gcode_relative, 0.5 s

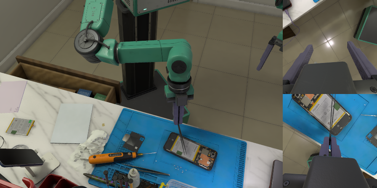R 529 -160 72, 21 -3 -98, -31 -95 -4, 3. L 575 148 195, 4 -14 -99, -94 -34 1, 80. Camera 903 -479 786, -57 28 -77, 44 90 0

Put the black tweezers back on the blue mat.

T1 G91 G1 X-29.1 Y-49.1 Z0.6 A-1.4 B-3.5 C18.9 S5.8
T2 G91 G1 X-0.1 Y-0.4 Z0.1
